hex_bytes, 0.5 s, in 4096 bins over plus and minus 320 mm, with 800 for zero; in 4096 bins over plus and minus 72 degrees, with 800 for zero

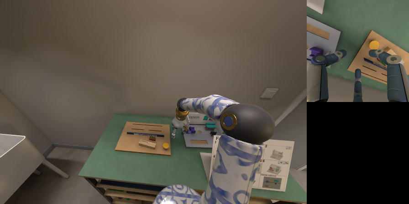R 164 591 459, -2 100 3, -99 -2 12, 63, tips 0 -40 146, 34 19 146, -34 20 146. Base. Camera 1621, 0 58 81, 100 0 0

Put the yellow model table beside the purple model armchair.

8CE98D9D282281A7E18EB800800800800800800800800800800800800
